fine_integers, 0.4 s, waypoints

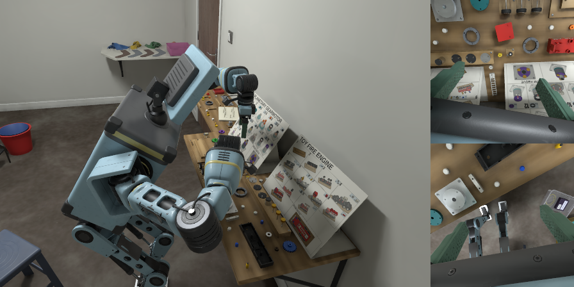R 391 -185 182, 0 0 -100, 0 -100 0, 110. L 473 157 274, 0 0 -100, 0 100 0, 110. Base. Camera 329 -974 871, 2 86 -51, 100 0 4
39089,-18462,18192,-31412,1,-2,11000,47339,15690,27370,6,-31411,7,11000,0,0,0

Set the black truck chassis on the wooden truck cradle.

40673,-19305,16999,-31353,1919,-5,7000,45577,15440,26179,-1364,-31383,4,8400,27,24,2
